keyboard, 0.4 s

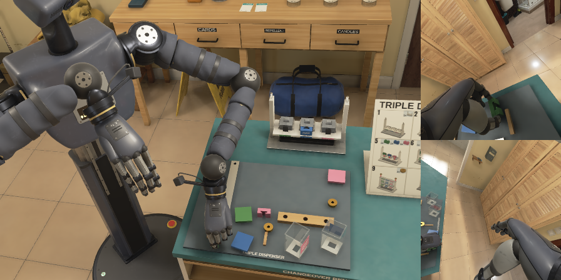R -235 678 624, 0 100 0, 64 0 -77, 96, tips 15 -12 123, 21 106 124, 4 106 125, -13 107 122, -28 104 102. L -115 1091 705, 0 100 0, 1 0 100, 21, tips 15 -22 124, 15 -72 125, 6 -43 73, -10 -40 65, -21 -39 59. Base. Camera 1123, -8 70 71, 99 12 0

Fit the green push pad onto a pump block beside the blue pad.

L> r3 x16 thumb 1 -9 -4 index 2 9 -4 middle 0 0 -3 ring 0 0 -2 little 0 0 -2
